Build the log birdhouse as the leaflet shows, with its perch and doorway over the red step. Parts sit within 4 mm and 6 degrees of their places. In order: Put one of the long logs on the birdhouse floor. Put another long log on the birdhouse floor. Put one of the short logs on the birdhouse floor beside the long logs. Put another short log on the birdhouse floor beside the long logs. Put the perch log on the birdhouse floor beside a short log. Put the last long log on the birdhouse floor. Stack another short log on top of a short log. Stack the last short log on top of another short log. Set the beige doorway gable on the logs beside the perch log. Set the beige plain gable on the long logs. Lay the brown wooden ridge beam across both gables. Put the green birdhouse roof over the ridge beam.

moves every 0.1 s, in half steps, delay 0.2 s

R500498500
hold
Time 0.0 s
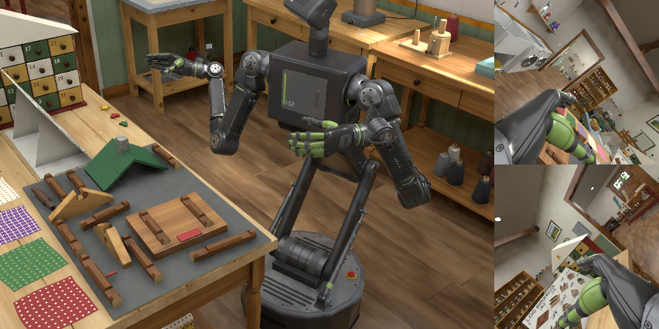C533 R419696730421494439441481579096t515488623i521606624m504606625r487607622l472604602e482755684 L536672560407497537537505593096t515512623i521394624m504394625r487393622l472396602e628740583

Ri501500500r500489501l500498501
Ri502500500m501500500r500458494l502476507
Rm502500500r502436467l506446496
Rm502500500r503447447l507438468
Ri501500500r502475452l504460454
hold
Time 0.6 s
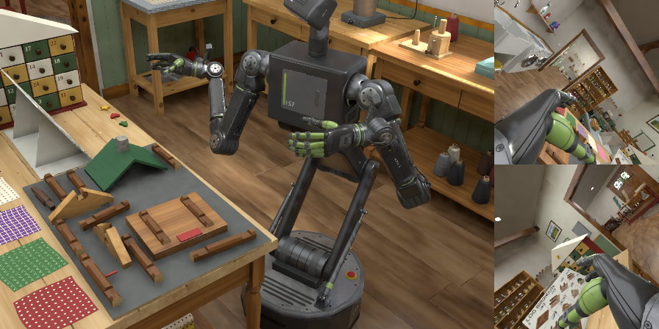C533 R419696730421494439441481579096t515488623i523605624m505606625r488552605l476565606e482755684 L536672560407497537537505593096t515512623i521394624m504394625r487393622l472396602e628740584

Rl501500483
Rr500500498l501500495
Rl501499497 B503503499
Rl500500498 B510511497
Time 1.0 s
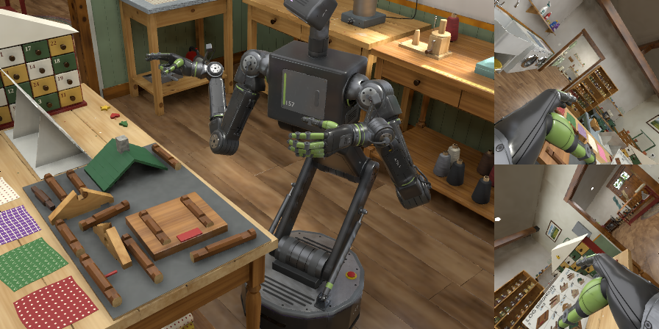C533 R419696730421494439441481579096t515488623i524605624m506606625r490540567l478539562e482755684 L536672560407497537537505593096t515512623i521394624m504394625r487393622l472396602e628740584

L501500494 B520522495
B529531493
B535538492
B539542491
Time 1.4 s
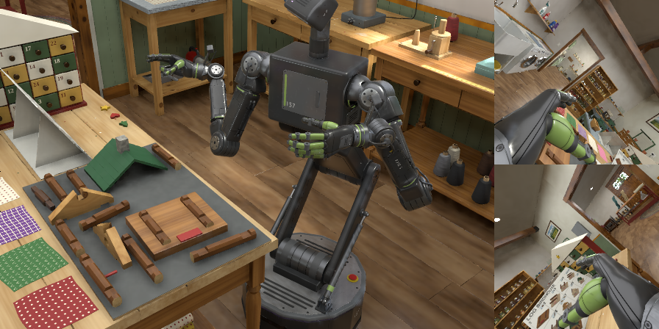C533 R421697724420493440442481579096t515488623i524605624m506606625r490540567l478539560e484755673 L536672553407497538538505593096t515512623i521394624m504394625r487393622l472396602e629740571

B540542490
B537539490
B532535492
B525527494
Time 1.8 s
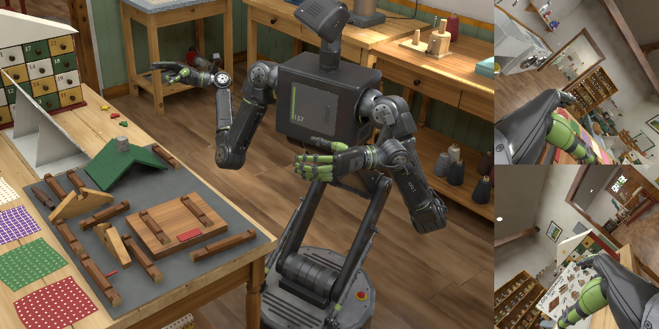C533 R428696702419494442444480581096t515488623i524605624m506606625r490540567l478539560e489755651 L538673527409497540540504591096t515512623i521394624m504394625r487393622l472396602e631740545

B516517496
B507507498
hold
hold
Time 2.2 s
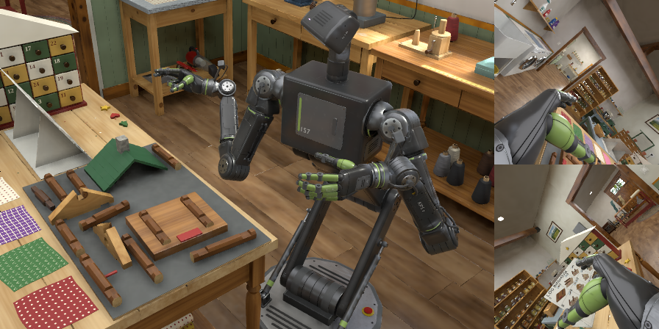C533 R431696690418494444446480582096t515488623i524605624m506606625r490540567l478539560e491755641 L539673513409497542542504591096t515512623i521394624m504394625r487393622l472396602e631739532

hold
hold
hold
hold
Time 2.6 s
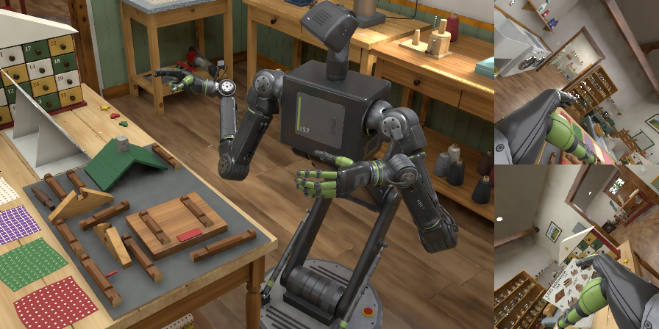C533 R431697692418494444446481582096t515488623i524605624m506606625r490540567l478539560e491755641 L538672516409497542542505591096t515512623i521394624m504394625r487393622l472396602e631740533

hold
hold
R479504480498492498500t500511501i500485501m500488500
R457508456497482495500
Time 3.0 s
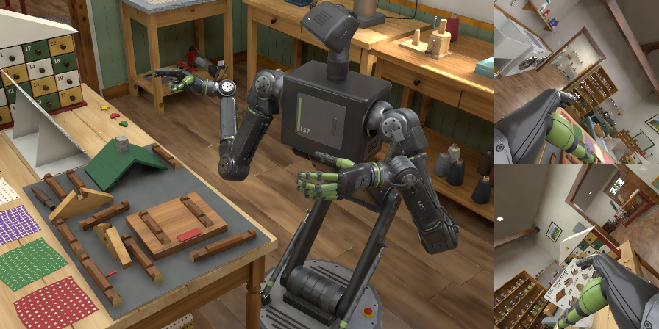C533 R431696691418494444446481582096t515488623i524605624m506606625r490540567l478539560e491755641 L538672515409497542542505591096t515512623i521394624m504394625r487393622l472396602e631740533

R444512439495476495500t500513501i500487500m500488500
R439512430495474493500t500512500i500490500m500488500e488490478
R434512415495470491500t500513500i500488500m500488500e484488475
R428512400495466491500t500512500i500488500m500488500e484488475
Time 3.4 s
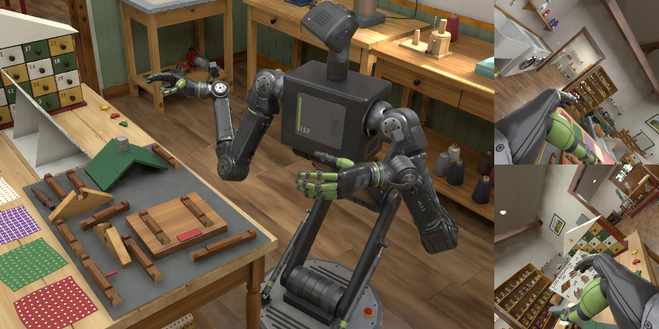C533 R422699681426494433434485574077t515500624i524590625m506594625r490540567l478539560e489753638 L538672515409497542542505591096t515512623i521394624m504394625r487393622l472396602e631740533

R431510384497462491500t500511500i500489500m500488500e486488475
R437508375500462490500t500510500i500495500m500490500e484486475
R444504366502462490500t500503500i500496500m500495500e484486473
R453502362506462491500t500503500m500497500e484484475
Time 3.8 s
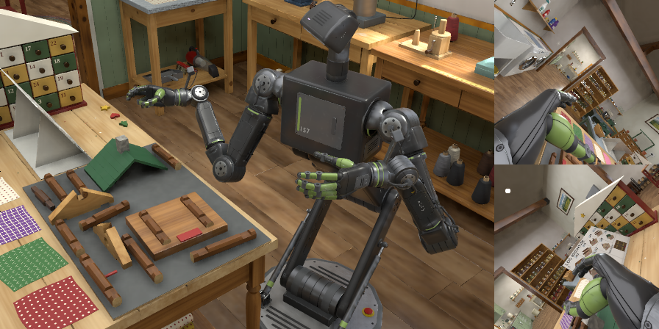C533 R407701657446496416416491554047t515515624i524576626m506578625r490540567l478539560e486751632 L538672515409497542542505591096t515512623i521394624m504394625r487393622l472396602e631740533

R466500360508464491500i500498500e484482473
R474496359509464494500t501511498i500494499m500494498r500501498l501501498e484482473
R485496357511464494500t500504499i500498499m500497499r500500499l501500500e484480473
R492496359513464494500t499500500i500501500m500501500e484478473
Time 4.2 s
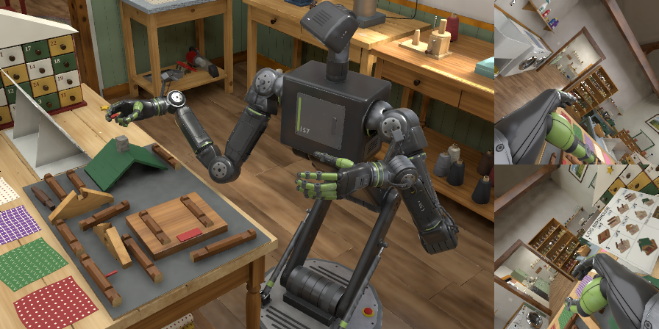C533 R399702626472503404404496528040t515519624i524573625m506574625r490540567l478539560e483747626 L538672515409497542542505591096t515512623i521394624m504394625r487393622l472396602e631740533

R505496359517466495500t499496501r500500501l500500501e488486490
R515494358519466497500e484502532
R525498360521468498500e478504547
R533504362523468498500e476488512
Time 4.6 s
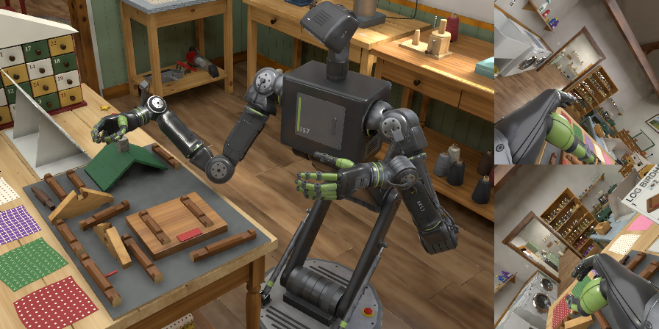C533 R399702594499515401400499501037t515521624i524573625m506573625r490540566l479539560e479744625 L538672514409497542542504591096t515512623i521394624m504394625r487393622l472396602e631740533

R540504363524468500500e476472475
R548504364526468503500e479466460
R560510368530468505500e483464456
R567514374533468508500e479464468
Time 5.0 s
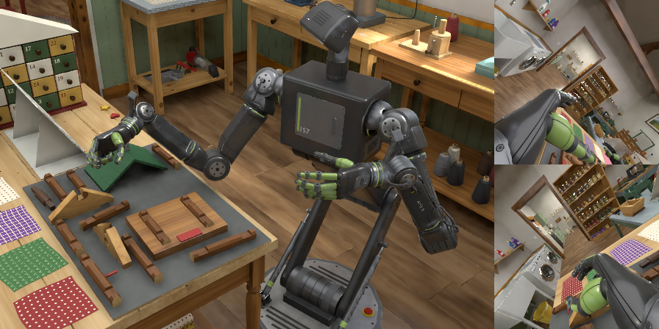C533 R407704564523532408403501476038t515521624i524573625m506574625r490540566l479539560e474740623 L538672515409497542542505591096t515512623i521394624m504394625r487393622l472396602e631740533

R571520383537470511500e476462475
R574528393538472513500
R576530404540474515500e487458461
R574534414542476517500e484456467
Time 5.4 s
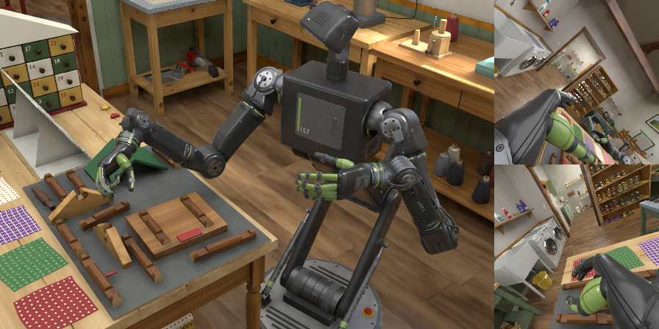C533 R422709537540556427411505455038t515521624i524573625m506574625r490540566l479539560e470731616 L538672514409497542542504591096t515512623i521394624m504394625r487393622l472396602e631739533

R565540432541478519500e487458467
R558542445541482521500e489458470
R552544456541484523500e493458470
R542544467540486525500e497458471
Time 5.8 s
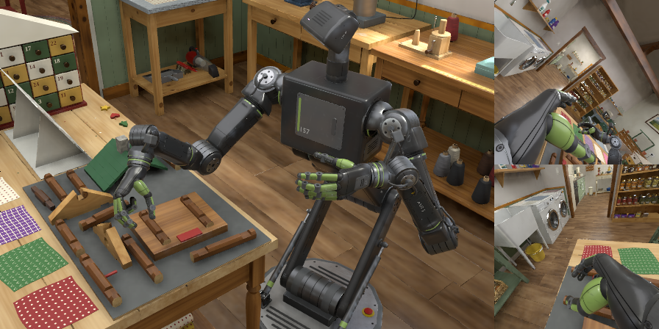C533 R438719520542580457420510441038t515521624i524573625m506574625r490540566l479539560e467722608 L538672514409497542542504591096t515512623i521394624m504394625r487393622l472396602e631740533

R533544475538490527500e504462468
R525544484538492529500
R516540493537492531500
R506536501537494533500
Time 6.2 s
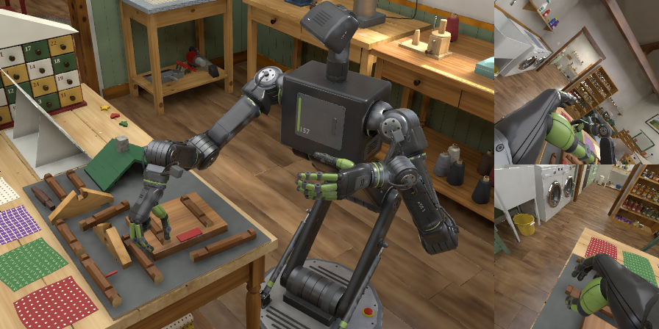C533 R446730513526596487423513438038t515521624i524573625m506574625r490540566l479539560e468714601 L538672514409497542542504591096t515512623i521394624m504394625r487393622l472396602e631739533

R495530507535496535500
R488526512533498534500
R481520515531500532500
R479516517527500531500
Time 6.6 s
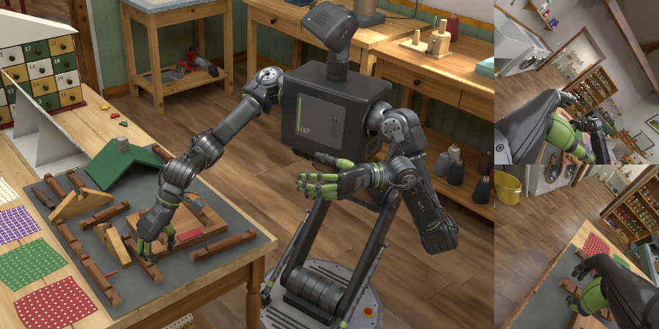C533 R445738514501599515422511438038t515521624i524573625m506574625r490540566l479539560e472710595 L539673514409497542542504591096t515512623i521394624m504394625r487393622l472396602e631740533

R476510518523502528500
R478510519520502526500
R479512517517502521500
R481518515513502519500
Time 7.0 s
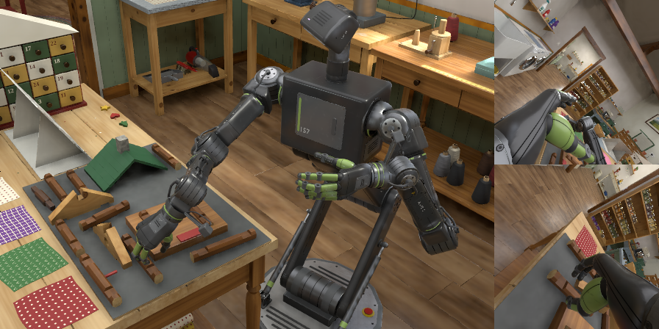C533 R440742518480592535420505441038t515521624i524573625m506574625r490540566l479539560e475708592 L538672514409497542542504591096t515512623i521394624m504394625r487393622l472396602e631740533

R488524510508500512500
R495528507505500507500
R497518506
R499504504
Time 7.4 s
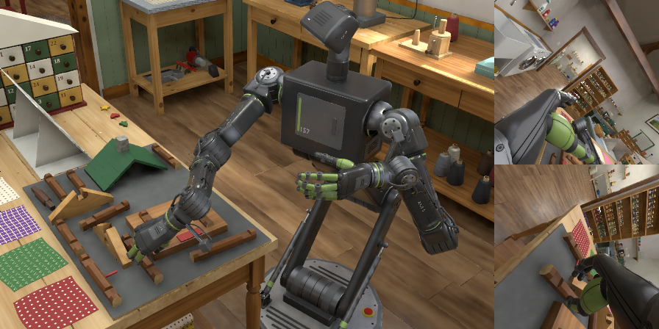C533 R436747520470585543419501442038t515521624i524573625m506574625r490540566l479539560e477709591 L538672514409497542542505591096t515512623i521394624m504394625r487393622l472396602e631740533

hold
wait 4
R499496504
hold
R501496504
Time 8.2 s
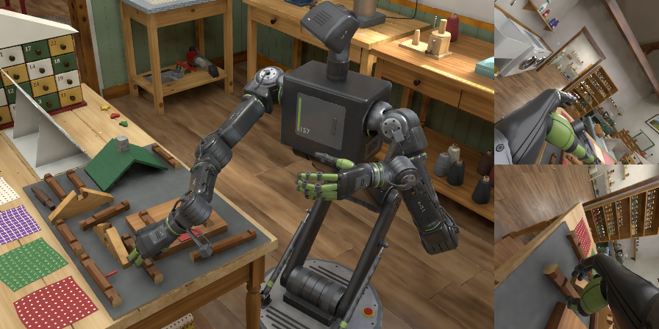C533 R436748521469585543419500442038t515521624i524573625m506574625r490540566l479539560e477710591 L538672514409497542542505591096t515512623i521394624m504394625r487393622l472396602e631740533

hold
hold
R497508504498500502500
R497518504
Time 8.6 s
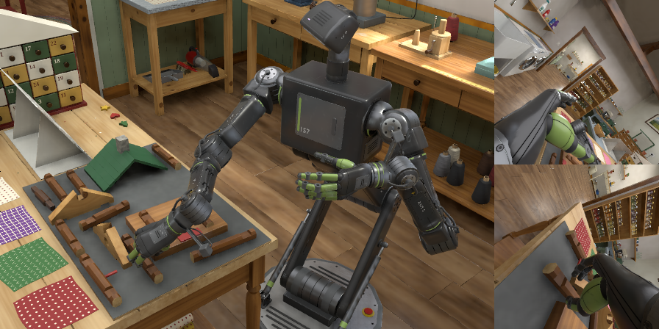C533 R436748521469585543419500442038t515521624i524573625m506574625r490540566l479539560e477710591 L538672514409497542542505591096t515512623i521394624m504394625r487393622l472396602e631740533

R499524504
R501524504
R499518504
R500512502
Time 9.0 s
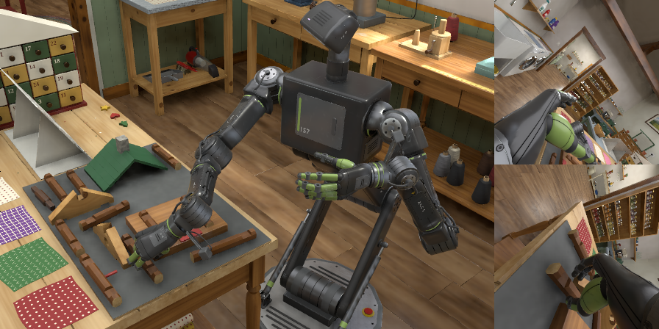C533 R436752521469585542419499442038t515521624i524573625m506574625r490540566l479539560e478712592 L538672514409497542542504591096t515512623i521394624m504394625r487393622l472396602e631740533

R500506502498500500500
hold
hold
hold
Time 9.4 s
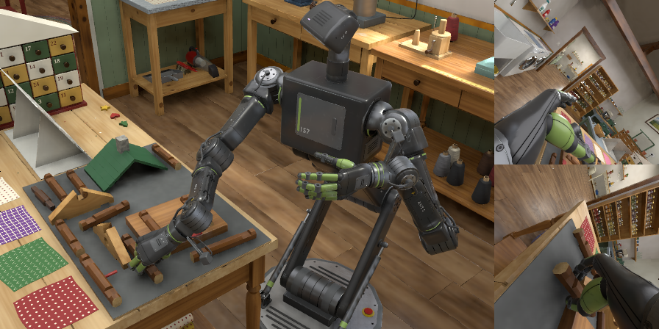C533 R436755521469585542419499442038t515521624i524573625m506574625r490540566l479539560e478713592 L539672514409497542542505591096t515512623i521394624m504394625r487393622l472396602e631740533

Rt500506500i500495500m500495500
hold
Ri500495500
Rt500505500i500495500m500495500
Rt500504500i500495500
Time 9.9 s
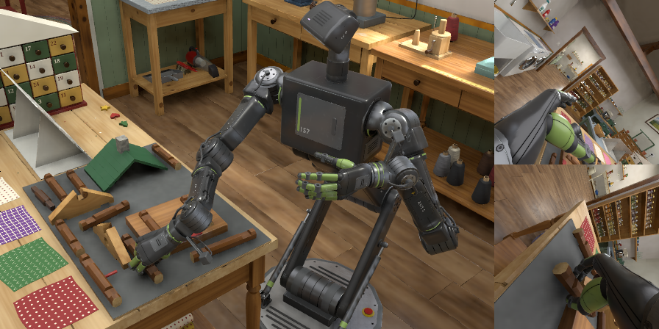C533 R435755521469585542419499442029t515525624i524569625m506570625r490540566l479539560e478713592 L539672514409497542542505591096t515512623i521394624m504394625r487393622l472396602e631740533

Rt500504500i500495500m500495500
Rt500501500i500499500m501500500
Rt501510497i499495498m500496498r500500499l500500499
Rt502521493i499490496m500492496r500500497l501500497
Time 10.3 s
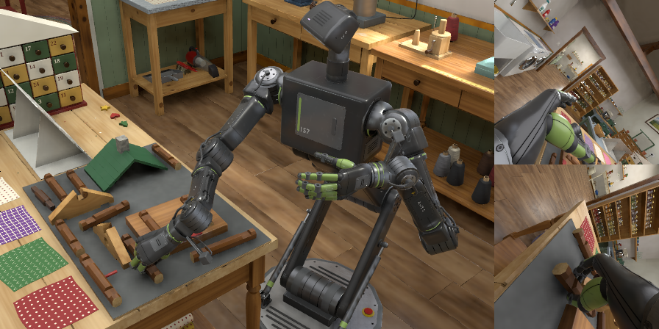C533 R435755521469585542419499442023t515528625i524565626m506566625r490540566l479539560e478713592 L539672514409497542542505591096t515512623i521394624m504394625r487393622l472396602e631740533

Rt503528490i498486496m499488495
R501488504t503526491i498487496r500500497
R503472507500498500500i498486496r500500497l501500497
R506458511500496500500
R513450519500494500500m500488495r500500497e472496521
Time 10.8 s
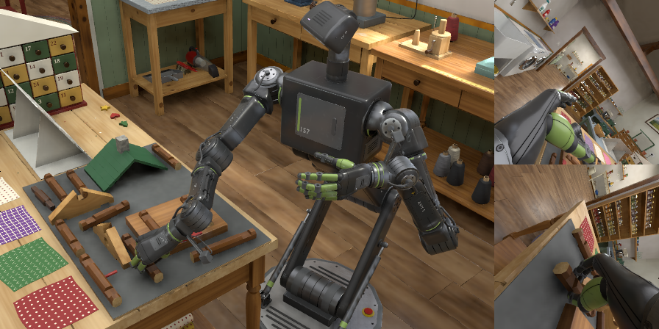C533 R436752521469585542419499441021t515530624i524565625m506565625r490540563l479539556e477713593 L538673514409497542542504591096t515512623i521394624m504394625r487393622l472396602e631740533

R519446530500488500500r500500497l500500498
R524442539500480500500
R529440544500474498500
R534442549502470498500t503526490r500501498l500501498
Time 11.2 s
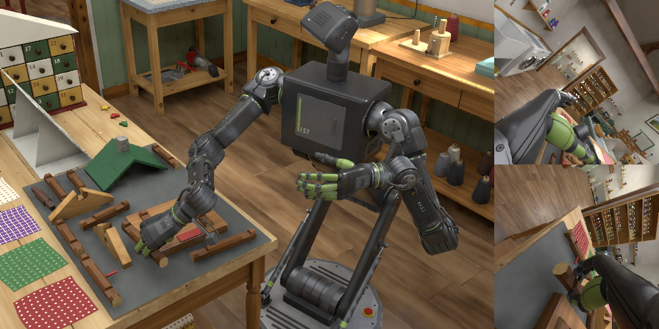C533 R440741527464585538425498434021t515530624i524565625m507565625r490540559l479539553e469714600 L538672514409497542542505591096t515512623i521394624m504394625r487393622l472396602e631740533

R534444549502466500500
R534448549500464498500
R532452546500464498500r500501499l500501499
R530454546502464498500e470490545
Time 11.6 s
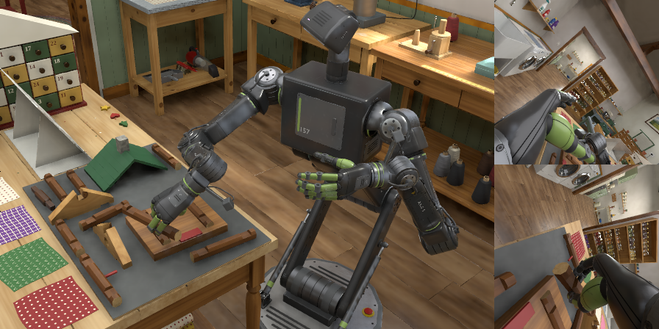C533 R447729537456585528444498417020t515530624i524565625m507565625r490541557l479540552e461715612 L539672514409497542542505591096t515512623i521394624m504394625r487393622l472396602e631740533

R529458544502464498500
R527460541500464498500r499501499l500501500
R528464539500464498500
R526466537500464500500
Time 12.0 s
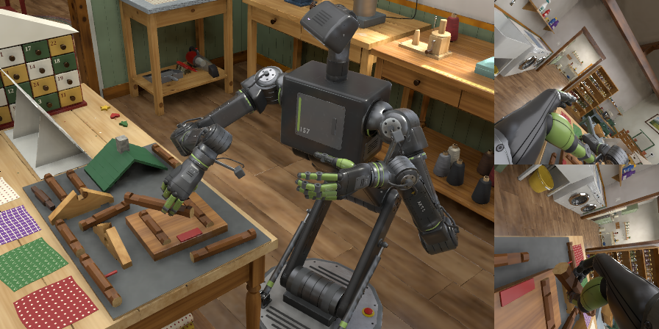C533 R453720546450585515469499405020t515530624i524565625m507565625r490542557l478541551e455714622 L538672514409497542542505591096t515512623i521394624m504394625r487393622l472396602e631740533

R524470537500464500500
R524472537502464498500
R522474534500464498500
R521478532500464500500
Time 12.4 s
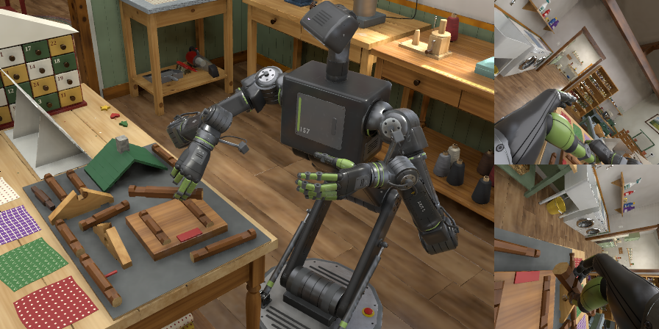C533 R459714553447585501497499400020t515530624i524565625m507565625r490542556l478542551e451712631 L538672514409497542542505591096t515512623i521394624m504394625r487393622l472396602e631740533

R519484532500464500500
R519490530500464498500
R517498527500466498500
R514506523500466500500
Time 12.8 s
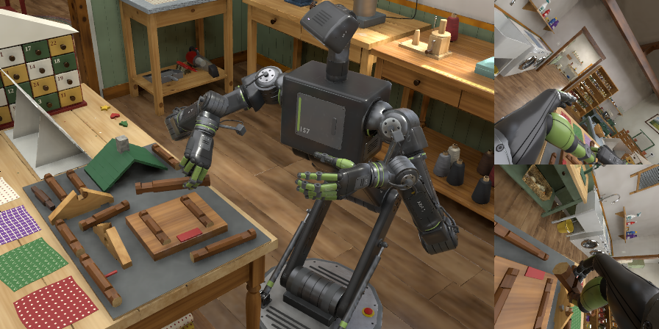C533 R463711559449585487524500403020t515530624i524565625m507565625r490542556l478542551e449712641 L538672515409497542542505591096t515512623i521394624m504394625r487393622l472396602e631740533

R511520518500468500500
R508536514500472500500
R503552509500476500500
R499562504500484500500
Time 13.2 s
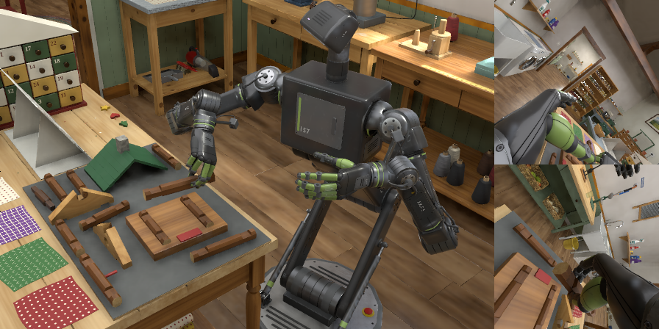C533 R466716563453585475547500412020t515530624i524565625m507565625r490542556l478542551e449714652 L538672514409497542542505591096t515512623i521394624m504394625r487393622l472396602e631740533

R498562500500490500500
R500556500
R500550500
R500542500
